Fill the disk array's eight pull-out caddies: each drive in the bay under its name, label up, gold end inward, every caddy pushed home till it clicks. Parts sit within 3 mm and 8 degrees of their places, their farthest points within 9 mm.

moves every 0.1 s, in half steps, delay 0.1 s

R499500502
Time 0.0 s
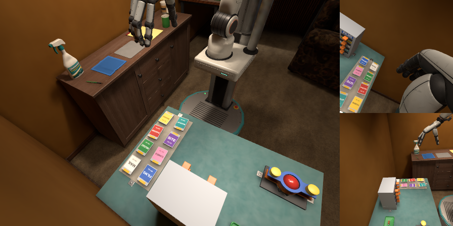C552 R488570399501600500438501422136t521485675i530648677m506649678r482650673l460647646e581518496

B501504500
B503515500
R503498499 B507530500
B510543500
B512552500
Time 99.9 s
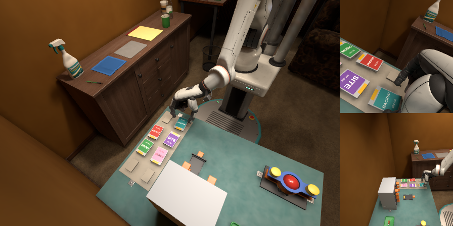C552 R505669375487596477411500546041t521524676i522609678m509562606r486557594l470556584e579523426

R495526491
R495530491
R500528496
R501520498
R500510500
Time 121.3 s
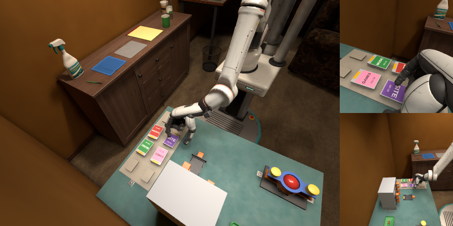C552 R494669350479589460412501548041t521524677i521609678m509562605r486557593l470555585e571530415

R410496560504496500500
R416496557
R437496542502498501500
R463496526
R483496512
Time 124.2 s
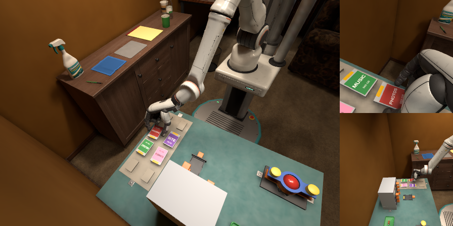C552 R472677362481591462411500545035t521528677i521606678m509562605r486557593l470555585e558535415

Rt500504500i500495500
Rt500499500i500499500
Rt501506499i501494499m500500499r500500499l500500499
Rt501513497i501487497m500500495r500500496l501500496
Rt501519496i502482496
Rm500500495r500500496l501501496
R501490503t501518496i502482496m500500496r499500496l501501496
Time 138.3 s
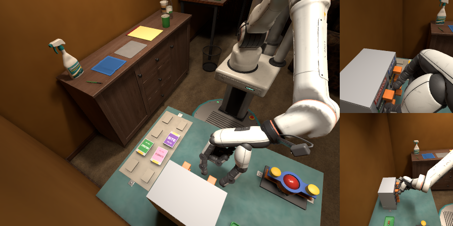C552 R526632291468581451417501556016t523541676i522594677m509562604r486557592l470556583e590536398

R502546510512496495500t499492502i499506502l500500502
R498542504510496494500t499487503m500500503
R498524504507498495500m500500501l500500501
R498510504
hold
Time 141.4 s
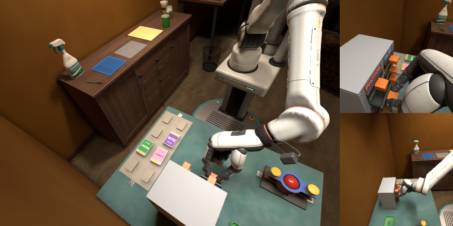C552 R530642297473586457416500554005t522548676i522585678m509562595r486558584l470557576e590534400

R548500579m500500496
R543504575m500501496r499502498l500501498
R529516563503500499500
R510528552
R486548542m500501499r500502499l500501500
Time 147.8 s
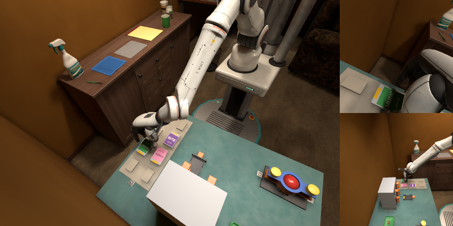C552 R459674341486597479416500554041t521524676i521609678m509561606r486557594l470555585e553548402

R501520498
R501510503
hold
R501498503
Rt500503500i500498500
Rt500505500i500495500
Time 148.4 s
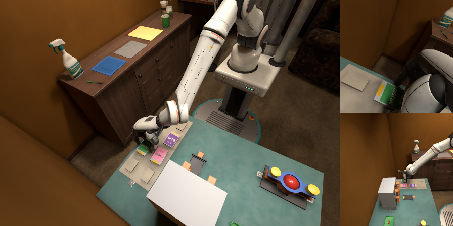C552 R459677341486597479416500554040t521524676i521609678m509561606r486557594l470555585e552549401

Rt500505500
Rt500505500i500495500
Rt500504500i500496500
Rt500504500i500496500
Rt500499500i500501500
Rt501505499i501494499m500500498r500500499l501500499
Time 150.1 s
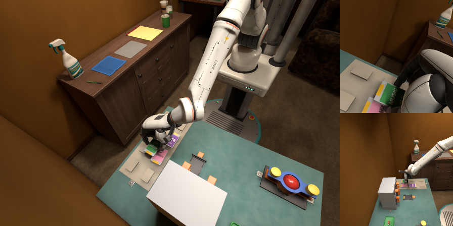C552 R476670335486597478416499554028t521532676i521601678m509562591r486558581l469558574e562543401

R599502466m500502498r500502498l500501498
R602502465
R600502464
R599504466
R596504467
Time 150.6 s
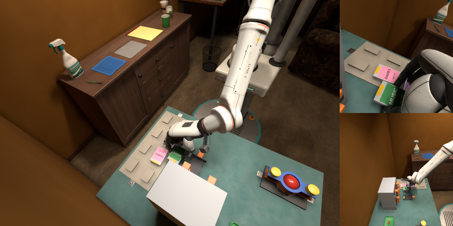C552 R500670326485596478415499553029t521532676i521601678m509564589r486560579l469559572e571541398

R588502470
R569502478
R545500486499498497500
R519500494
hold
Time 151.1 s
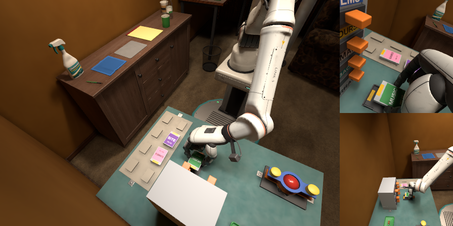C552 R518671320485596478415499553029t521532676i521601678m509564589r486560579l469559572e580541394

hold
hold
R501498503501500498500
hold
R496502498
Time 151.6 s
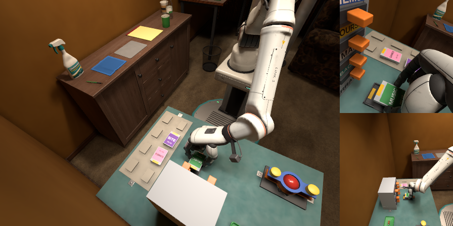C552 R519671320487597479415500553029t521532676i521601678m509564589r486560579l469559572e580541394

R492510489497500501500
R489520486
R492526489497500501500
R495524493
R499516497
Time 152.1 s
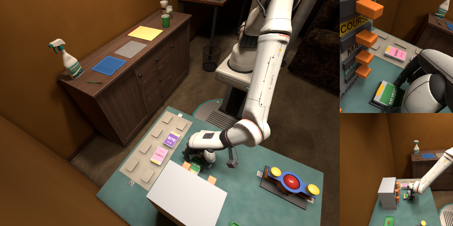C552 R517676316486596477415500553029t521532676i521601678m509564589r486560579l469559572e579544391

R499508502t501509499i501491499
Rt501500500i500499500
Rt500499500i500501500
Rt500498500i500501500
Ri500502500
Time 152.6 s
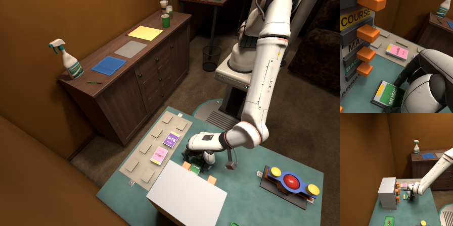C552 R516678316486596477415500553032t522530677i521603678m509564589r486560579l469559572e578546390

Rt500497500i500502500
Rt499496500i500504500
Rt500497500i500502500
hold
hold
R501492503
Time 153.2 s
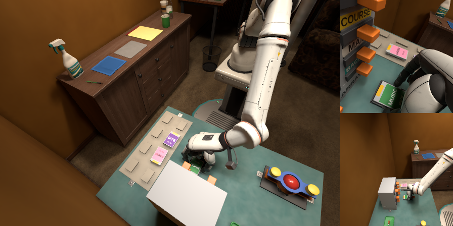C552 R516678316486596477415500553037t521526676i521607678m509564589r486560579l469559572e578546390

R501478503
R503468508497500501500t500506500i500494500m500498516r500497514l501496513
R509468518494500504500i500490500
R519478534489500508500i500495500
R529492550483500512500t500504500i500495500
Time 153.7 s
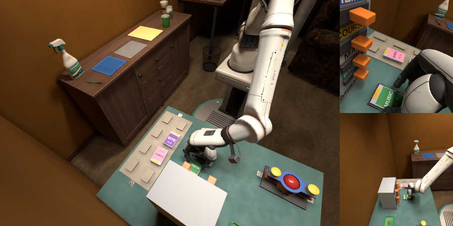C552 R519672319483595473415500553027t521532676i521599678m509561604r486557593l470555584e581540395

R533502556480500513500t500504500i500497500
R533506556481500511500
R526504546485500508500t500501500i500498500
R519502534488500505500t501507499i501492499m500500498r500500498l500501498
R511500519t500501500i500498500m500501500r500500501l501500500
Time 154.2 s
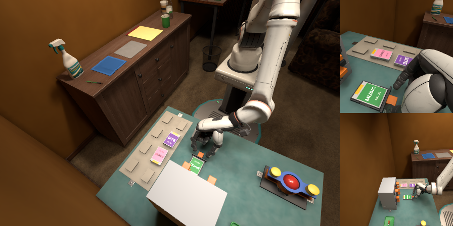C552 R525672331475588459415500552022t521535676i522597678m509561605r486557593l470555585e585534401

R503500508497502501500t500508498i500492498m500500498r500500498l501500498
R499498502t499498500i499504500m500500502r500500501l500500501
hold
Rt500496501l500500501
hold
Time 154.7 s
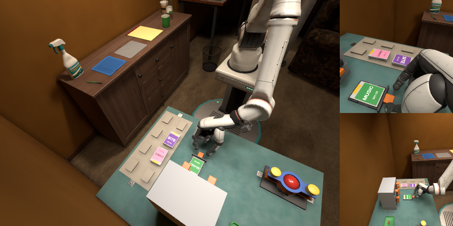C552 R526672332474587457415500553021t521537676i522596678m509562606r486557593l470556584e586533402

hold
R496498503
hold
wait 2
R499510497
R495522493
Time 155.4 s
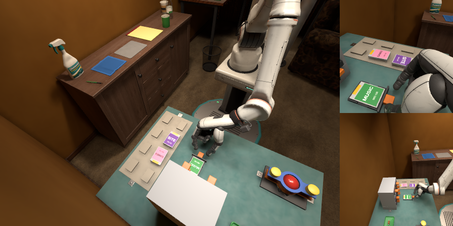C552 R526672332474587457415500553021t521537676i521596678m509562606r486557593l470556584e586533402

R493528492501500503500
R495522496
R499512497
hold
hold
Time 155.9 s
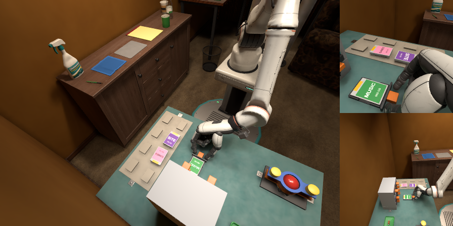C552 R525678330473587458415499553020t522537676i521596678m509562606r486557593l470555584e585537397

Rt500502500i500499500
Rt500504500i500496500
hold
Rt499504500i500496500
Rt499503500i500496500
Rt499503500i500496500
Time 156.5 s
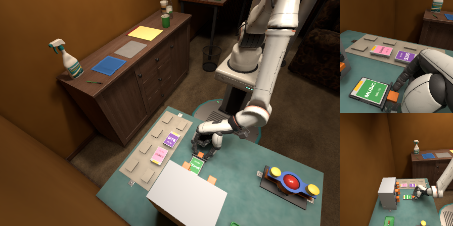C552 R525678330473587458415499553014t522541676i522592678m509561606r486557593l470555584e585537397

Rt499503500i500496500
Rt499504500i500496500
Rt499504500i500496500
Rt499504500i500496500
Rt499504499i500496499m499500499
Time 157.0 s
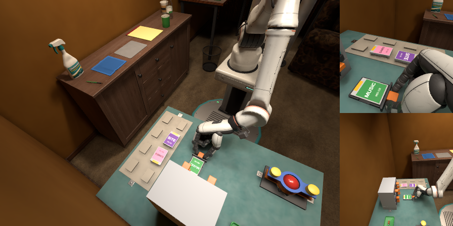C552 R525678330473587458415499553009t522544677i522587678m509561606r486557593l470555584e585537397

Rt500514496i502487496m500500496r500501497l500501497
Rt501522492i504479492m500499495r500500496l501501496
Rt501524492i504478492m500500495r500500496
R499498502t501522493i503479493m500500495r500500496l501501496
R501486503497500501500t500514496i501487496m500500495r500500496
R502470501494498504500t500511497i501490497m500500496r500500496l500501497
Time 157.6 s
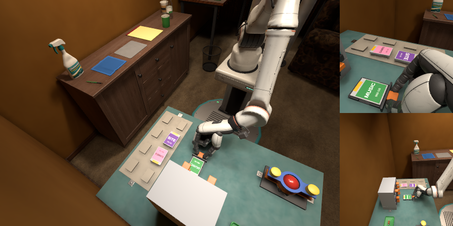C552 R525678330473586458415499553006t522546676i522585678m509562599r486557588l470557579e585537397

R509450495491494505500m500500496r499501496l500501497
R519434489492490503500m500500496r499501496l500501497
R528420480494484504500t501512497i502488496m500500496r500501496l500501497
R533416474496480503500t501515496i502485495m500500496r500501497l500501497
R536414471495480502500t502517495i503483494m500501497l500501497
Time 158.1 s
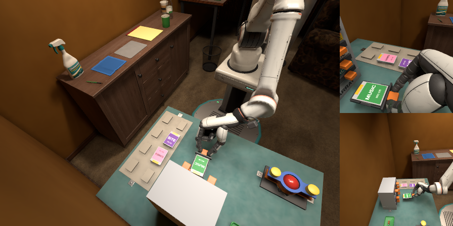C552 R528664327474583451411500546007t522546676i522586678m509562593r486558583l469559575e588530406

R534418472495480502500t502520494i503481493r499502498
R523432467497484501500t503522493i504479492m500502498
R510448462497488501500t503525492i504477492r499502499
R500468464
R494482472
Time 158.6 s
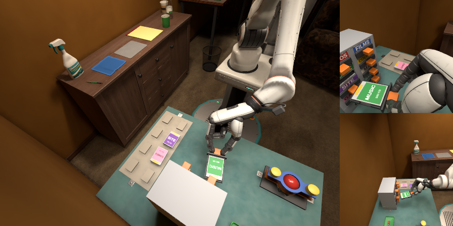C552 R536644316481581445405499531007t522546676i523585678m509564589r485560580l469560572e592523419

R494492486i504476491
hold
hold
hold
R491496491496502500500
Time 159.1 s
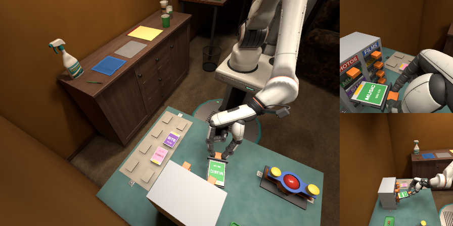C552 R535643313481581445405499531007t522546676i523585678m509564589r485561580l469560572e592524418

R483494480494506499500
R483494480494512499500
R490496488498516499500
R495498491500518500500
R498498490500520500500
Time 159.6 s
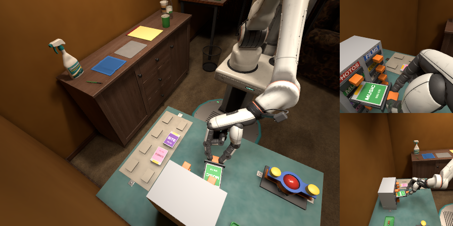C552 R532642309477580444408501539007t522546676i523585678m509564589r485561580l469560572e591526413

R500498482500520500500
R502498470499518502500
R499498457499518502500t505524492
R492498449498516499500
R477498442
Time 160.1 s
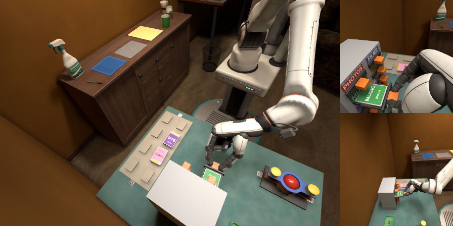C552 R531642302467579449416500554007t521546676i523585678m509564589r485561580l469560572e592532403

R467498446500502500500
R469498458
R479496470
R486496480
R487496485
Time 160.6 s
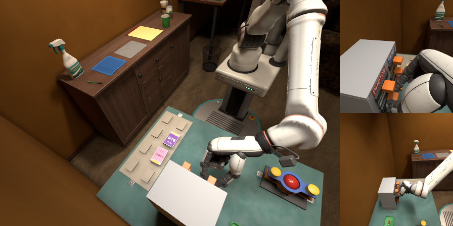C552 R524643288466580451419501558007t522547676i523585678m509564589r485561580l469560572e589541392

R486496482
R486496480t503523492
R486498482
R487498485
R492498494
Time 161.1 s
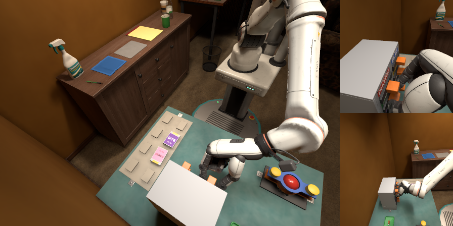C552 R524643287466580452419501558007t518547676i522586678m509564589r485561580l469560572e588542391

R499498502t504517495i503481494
R498498504t501506498i501494498
Rt499500500i500501500
Rt499499500
Rt500499500i500502500
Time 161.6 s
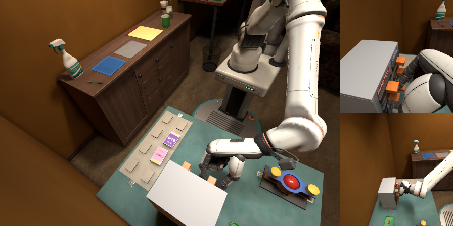C552 R524643287466580451419501558010t518545676i522587678m509564589r485561580l469560572e588541392

Rt500498500i500502500
Rt501495500i500507500m500499502r500499502l500499502
Rt502494500i499508500m500500503r501496505
Ri499509500m500498510r500497509l501497507
Rt503496501m500499506r500500506l502496506
R501498503t505494501m499499510r500500504l501498507
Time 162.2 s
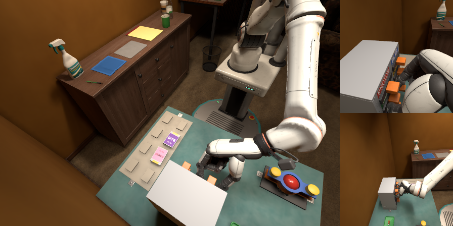C552 R523643287466580450418501558018t518540675i521596678m510562595r486557586l469557577e588541392

R506498510i500499500m499500508r500500503l501499505
R513498520t505493501r500500503l500501504
R516504526501500498500t504495501r500500503l501500503
R517514529504498497500t499501500m500500502r500500503
R511532519510496494500t498503500
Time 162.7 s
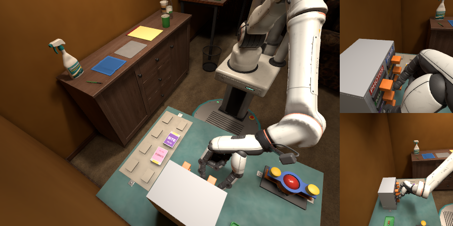C552 R526644291466580451418501557025t524533677i521597678m509562604r486558592l470556584e589540394

R501544507513494491500
R496542503512494493500r500500501
R498526504509496495500
R500510504
hold
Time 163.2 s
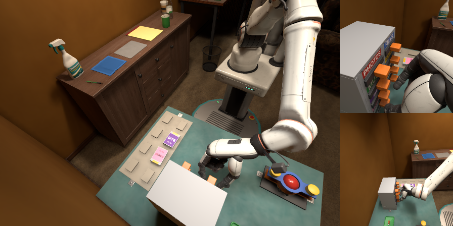C552 R527653293473586457416500554022t522536677i521597678m509561605r486557594l470555585e588542391

hold
hold
R492498494
R486498484
R484500479
R485498481
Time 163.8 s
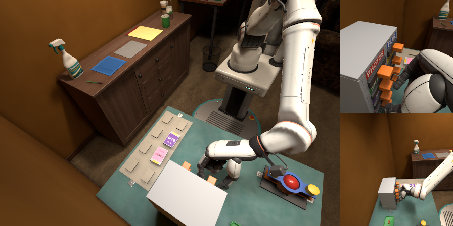C552 R526654291473586457416500554021t522536677i521597678m509561605r486557594l470555585e587544390

R492498489500498500500
R496498498
R499496502500500500500
Rt500502500i500498500
Rt500505500i500496500
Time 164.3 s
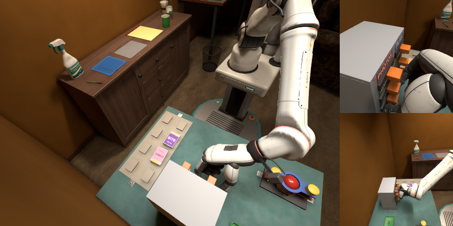C552 R524654288473587458416500554021t522536677i521597678m509561605r486557594l470555585e586546388

R501498503
Rt500504500i500496500
Rt500504500i500496500
Rt500504500i500496500
Rt499504500i500495500
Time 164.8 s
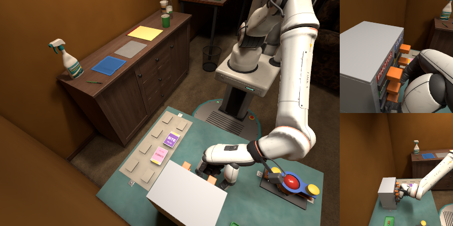C552 R524654288473587458416500554013t522542677i522592678m509561605r486557594l470555585e586546388

Rt499499500i500495500
Ri500495500
Ri500495500
Rt501509498i501493498m500500499
Rt503528491i505475490m500500496r500500497l500501497
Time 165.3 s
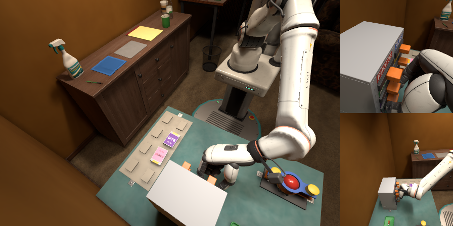C552 R524654288473587458416500554010t521542677i522586678m509562605r486557594l470555585e586546388

Rt505544482i508460480m500499495r500500496l501500496
Rt506548478i509456476m500500495r500500496l501501496
R501496503i508455477m500500495r500500496l501501496
R507496512m500500495r500500496
R514494525m500500496r500501496l500501497
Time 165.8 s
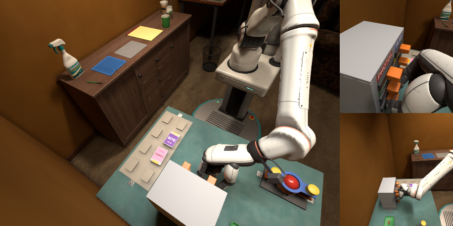C552 R524654288473587458416500554005t522547676i523584678m509562598r486557587l470557579e587545388

R524494541i509455476m500500496r500501496l500501497
R532498553t505546479m500500496r500501496l500501497
R541500567
R548500579m500501496r499501496l500501497
R546500578
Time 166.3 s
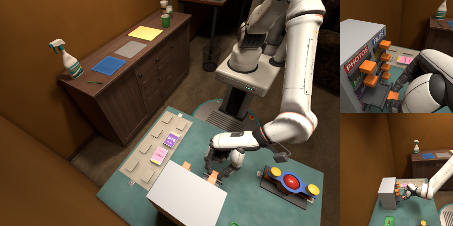C552 R533653301473586457416500554005t521547676i522585678m509562593r486558583l470558575e590538395

R541504576
R524516565t506546479m500501498r500502499l500501499
R501528556
R472546548
R450558547
